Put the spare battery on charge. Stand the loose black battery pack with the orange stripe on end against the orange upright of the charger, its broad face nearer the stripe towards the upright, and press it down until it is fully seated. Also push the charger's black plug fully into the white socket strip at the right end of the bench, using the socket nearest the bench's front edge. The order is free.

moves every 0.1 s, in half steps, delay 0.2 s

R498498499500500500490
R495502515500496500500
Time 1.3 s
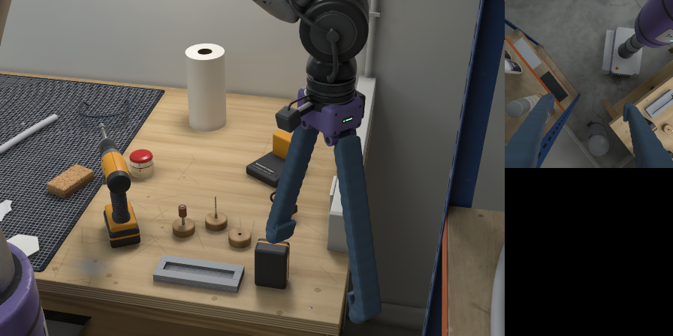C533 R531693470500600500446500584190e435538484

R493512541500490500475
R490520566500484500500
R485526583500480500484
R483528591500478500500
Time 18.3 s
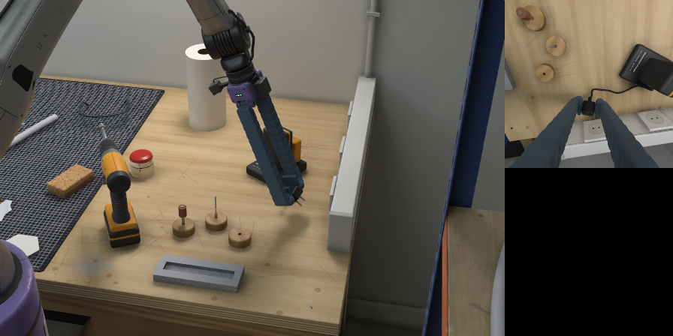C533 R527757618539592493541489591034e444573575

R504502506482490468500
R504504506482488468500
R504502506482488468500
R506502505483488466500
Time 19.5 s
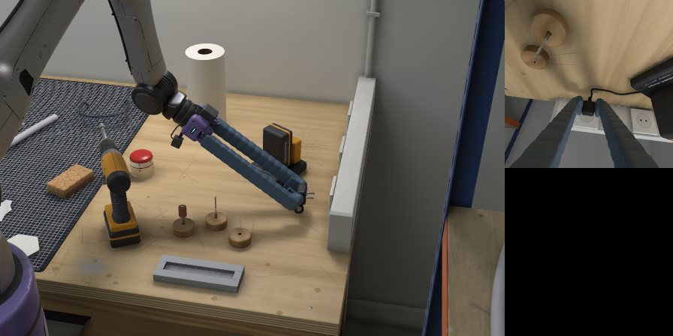C533 R530761621580558484520500598034e431597603

R519498493494500499500
R538500489490500498500
R540502489
R529498493
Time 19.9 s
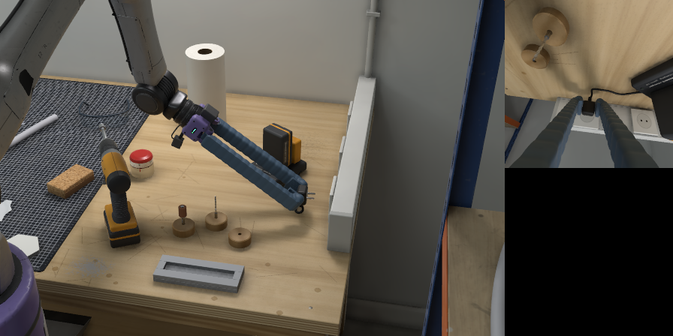C533 R533761620579558482520503598034e433599603

R519494493
R516496494
R514498493
R511496494
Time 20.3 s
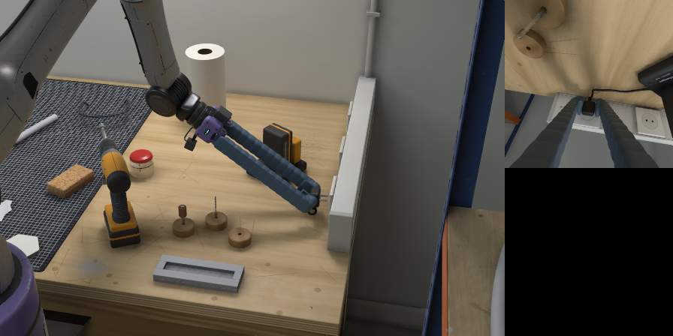C533 R540761619580557481520504598034e437600602

R509496495
hold
hold
R516498494
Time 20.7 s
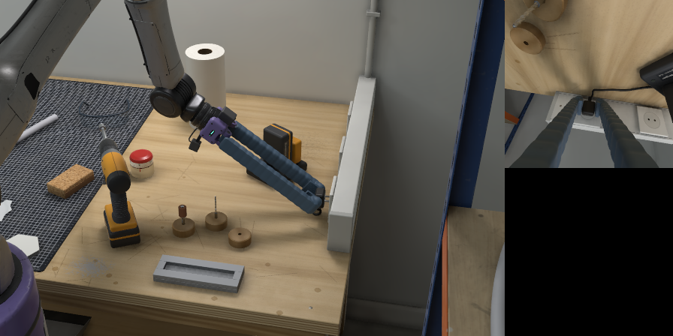C533 R542761618580557482520503598034e438600601

R530500492
R535502490
R533504491
R540506489
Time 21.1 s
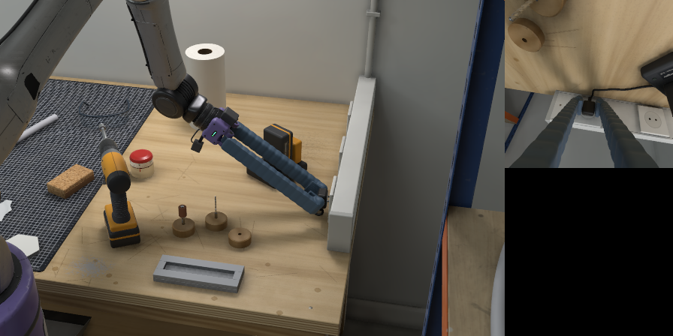C533 R544761617580557482520503598034e440600601

R545508487
R540510489
R538510489
hold
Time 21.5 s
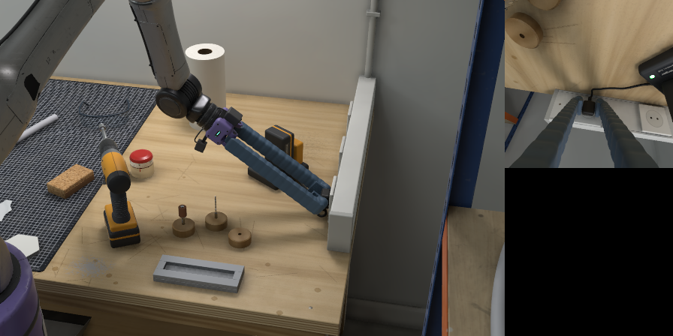C533 R545761617580557481521503598034e441601600

hold
R519502493
R502496496497500501534
R496494498
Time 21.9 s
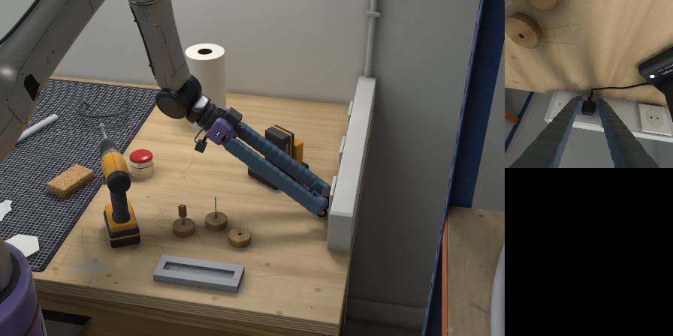C533 R545761617580557482521503598034e441601600

R494496499
R494496499
R496496500
R488488501
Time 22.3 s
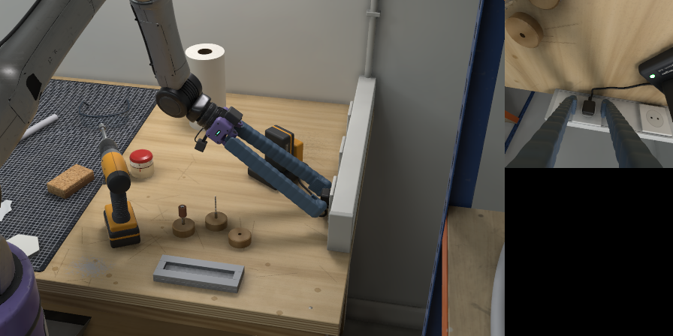C533 R545761617580557481521504598068e440600601

R477478503
R461458509
R450436513
R453422507
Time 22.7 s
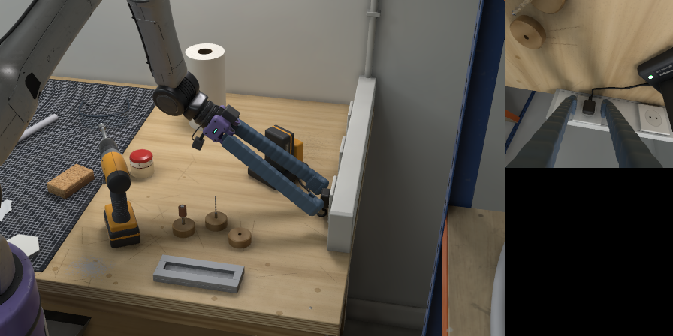C533 R542758618580557481520504598068e436596600

R463416503
R477424503
R484438502
R491464500
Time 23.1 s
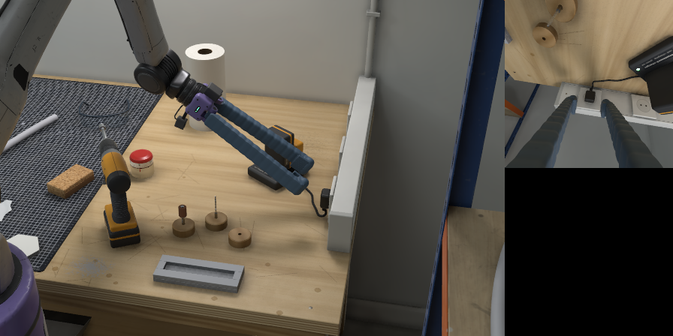C533 R533742620580557482520504598068e427583594

hold
hold
hold
hold
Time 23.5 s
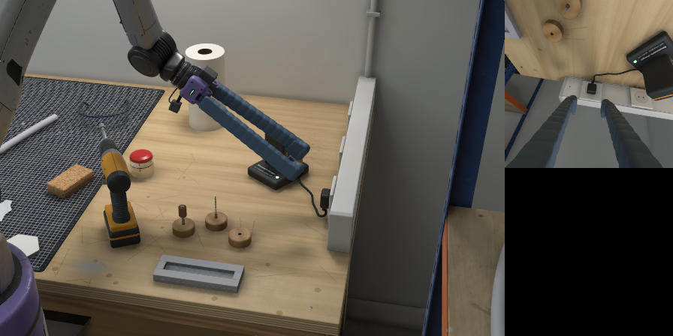C533 R531736620580558481520504598068e425580592

hold
hold
hold
hold
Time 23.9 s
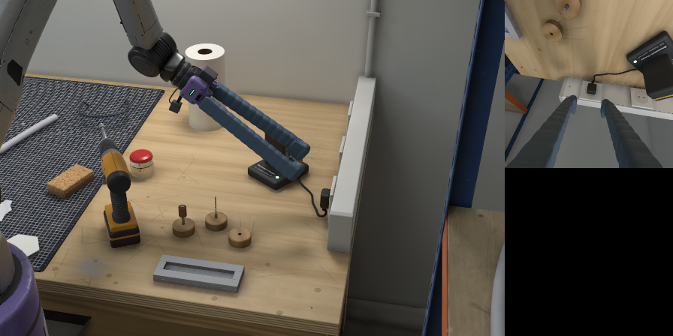C533 R531736620580557481521504598068e425580593

R498496499
hold
hold
hold
